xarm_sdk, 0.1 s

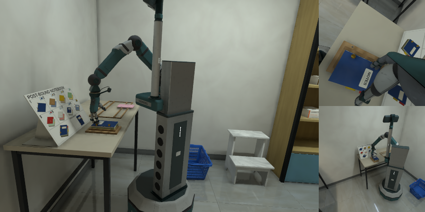R 126 465 90, 30 -52 -80, -39 70 -60, 90, tips 16 -8 124, 22 95 127, 4 100 126. Base. Camera -1004 955 477, 73 -64 -25, -65 -76 6
arm.set_servo_cartesian([126.2, 465.3, 90.3, -143.2, 0.1, -150.4])
arm.set_gripper_position(800)
arm.move_thumb(15.6, -7.7, 124.4)
arm.move_index(21.6, 95.4, 126.9)
arm.move_middle(4.0, 99.8, 125.5)
base.move(0.0, 0.0, 0.0)

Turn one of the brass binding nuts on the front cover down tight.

arm.set_servo_cartesian([105.5, 461.2, 85.7, -143.1, -0.1, -180.0])
arm.set_gripper_position(850)
arm.move_thumb(15.5, -7.8, 124.7)
arm.move_index(19.5, 112.3, 121.5)
arm.move_middle(4.9, 104.2, 125.5)
